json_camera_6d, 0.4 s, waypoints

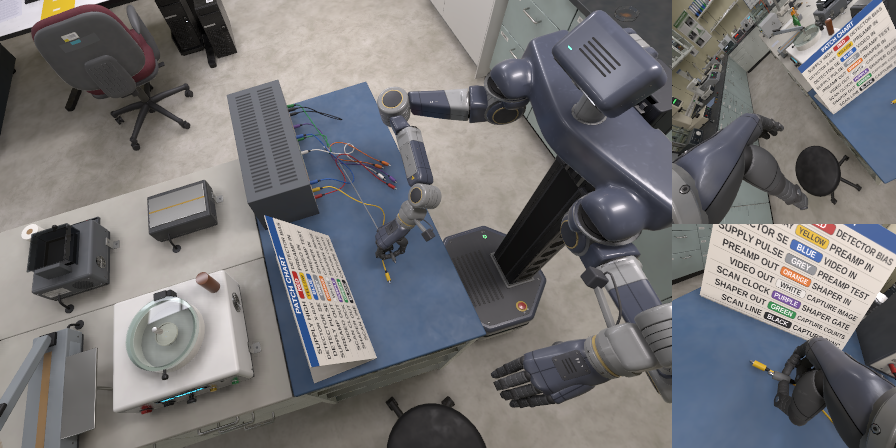R 172 102 1152, 18 65 73, -96 27 0, 0, tips 17 35 106, 19 56 107, 6 45 63, -10 42 56, -22 42 50. L 341 253 654, 13 45 88, 96 -29 1, 96, tips 15 12 123, 21 -106 124, 4 -106 125, -13 -107 122, -28 -104 102. Base. Camera 1994, -12 -45 -88
{"right": {"position": [0.172, 0.102, 1.152], "rotation": [0.197, 0.706, -0.680, -0.963, 0.270, 0.000], "gripper": 0.000, "thumb": [0.017, 0.035, 0.106], "index": [0.019, 0.056, 0.107], "middle": [0.006, 0.045, 0.063], "ring": [-0.010, 0.042, 0.056], "little": [-0.022, 0.042, 0.050]}, "left": {"position": [0.341, 0.253, 0.654], "rotation": [-0.265, -0.842, 0.470, 0.956, -0.293, 0.014], "gripper": 0.096, "thumb": [0.015, 0.012, 0.123], "index": [0.021, -0.106, 0.124], "middle": [0.004, -0.106, 0.125], "ring": [-0.013, -0.107, 0.122], "little": [-0.028, -0.104, 0.102]}, "base": [0.000, 0.000, 0.000]}

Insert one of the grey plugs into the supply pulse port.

{"right": {"position": [0.195, 0.129, 1.127], "rotation": [0.227, 0.693, -0.684, -0.956, 0.292, -0.021], "gripper": 0.000, "thumb": [0.020, 0.052, 0.096], "index": [0.022, 0.041, 0.098], "middle": [0.006, 0.045, 0.063], "ring": [-0.010, 0.042, 0.056], "little": [-0.022, 0.042, 0.050]}, "left": {"position": [0.341, 0.253, 0.654], "rotation": [-0.264, -0.842, 0.471, 0.956, -0.292, 0.014], "gripper": 0.096, "thumb": [0.015, 0.012, 0.123], "index": [0.021, -0.106, 0.124], "middle": [0.004, -0.106, 0.125], "ring": [-0.013, -0.107, 0.122], "little": [-0.028, -0.104, 0.102]}, "base": [0.000, 0.000, -0.001]}
